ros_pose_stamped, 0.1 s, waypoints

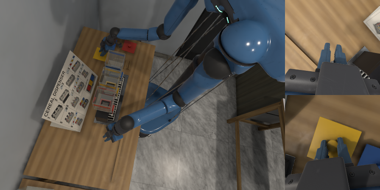R 515 -252 59, 42 10 -90, 25 -97 1, 24. L 468 384 143, 46 20 -87, 40 -92 0, 14. Base. Camera 450 506 1179, -19 -35 -92, -98 6 18
right_pose: {position: {x: 0.5155, y: -0.2516, z: 0.0593}, orientation: {x: -0.967, y: -0.124, z: -0.222, w: 0.024}}
right_gripper: {position: 0.0240}
left_pose: {position: {x: 0.4685, y: 0.3836, z: 0.1432}, orientation: {x: -0.946, y: -0.196, z: -0.251, w: 0.053}}
left_gripper: {position: 0.0135}
base: {forward: 0.0000, left: 0.0000, turn_left: 0.000}

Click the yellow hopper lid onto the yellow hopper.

right_pose: {position: {x: 0.5239, y: -0.2247, z: 0.1382}, orientation: {x: -0.967, y: -0.118, z: -0.222, w: 0.028}}
right_gripper: {position: 0.0000}
left_pose: {position: {x: 0.4674, y: 0.3844, z: 0.1434}, orientation: {x: -0.947, y: -0.195, z: -0.250, w: 0.050}}
